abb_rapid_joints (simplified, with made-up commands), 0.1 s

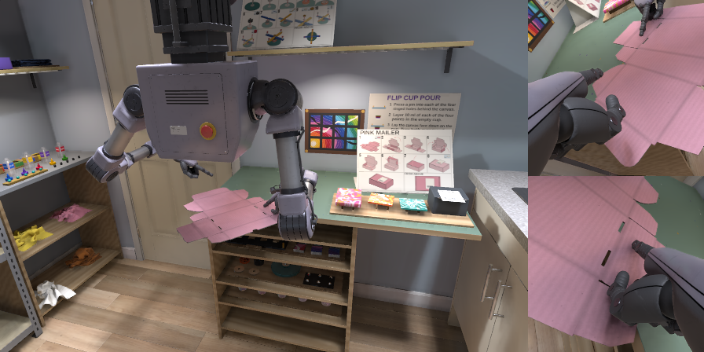R joints -20 9 118 -154 77 140, 296 -141 814, -13 -12 -98, 72 68 -18, 6, tips 32 76 90, 31 150 87, 5 44 75, -11 40 66, -27 37 61. L joints -3 45 97 -101 79 118, 378 303 910, -8 -3 -100, -41 91 0, 1, tips 33 -78 95, 31 -146 94, 5 -44 74, -11 -40 66, -27 -37 60. Torso joints 741. Base. Camera -843 -442 1448, 89 28 -36, 29 -96 -4
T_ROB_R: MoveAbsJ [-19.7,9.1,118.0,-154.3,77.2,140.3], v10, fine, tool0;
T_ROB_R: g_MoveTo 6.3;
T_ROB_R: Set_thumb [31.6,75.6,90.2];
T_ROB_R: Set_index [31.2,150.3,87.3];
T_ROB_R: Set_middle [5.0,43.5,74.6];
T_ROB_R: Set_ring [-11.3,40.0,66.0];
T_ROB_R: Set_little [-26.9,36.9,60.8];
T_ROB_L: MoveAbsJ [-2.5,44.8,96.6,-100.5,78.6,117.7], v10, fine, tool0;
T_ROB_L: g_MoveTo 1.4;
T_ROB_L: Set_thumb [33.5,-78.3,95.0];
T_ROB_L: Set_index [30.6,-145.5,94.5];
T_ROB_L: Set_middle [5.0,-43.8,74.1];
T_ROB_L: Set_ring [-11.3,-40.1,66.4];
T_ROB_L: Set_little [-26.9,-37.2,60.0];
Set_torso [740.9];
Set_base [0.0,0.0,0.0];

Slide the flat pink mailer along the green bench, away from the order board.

T_ROB_R: MoveAbsJ [-19.3,7.8,117.6,-157.3,79.5,139.9], v150, fine, tool0;
T_ROB_R: g_MoveTo 0.0;
T_ROB_R: Set_thumb [31.8,75.5,90.1];
T_ROB_R: Set_index [30.3,142.5,98.9];
T_ROB_R: Set_middle [5.0,43.5,74.5];
T_ROB_R: Set_ring [-11.2,40.0,65.9];
T_ROB_R: Set_little [-26.7,36.7,61.6];
T_ROB_L: MoveAbsJ [-10.3,52.9,100.5,-96.1,75.3,121.9], v400, fine, tool0;
T_ROB_L: Set_thumb [33.5,-78.5,95.8];
T_ROB_L: Set_index [31.1,-145.6,94.4];
T_ROB_L: Set_middle [5.0,-43.8,74.0];
T_ROB_L: Set_ring [-11.1,-40.3,65.8];
T_ROB_L: Set_little [-27.6,-37.4,60.4];
